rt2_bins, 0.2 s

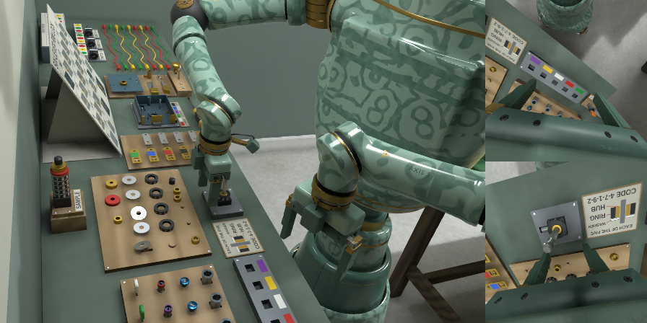R 362 -223 47, 0 -1 -100, 39 92 -1, 62. L 407 91 146, 0 0 -100, 1 100 0, 110. Base. Camera 934 341 688, -64 -53 -56, -71 69 15

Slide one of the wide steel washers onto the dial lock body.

0 165 122 133 128 129 172 145 128 128 128 128 128 128 0 128 128 128
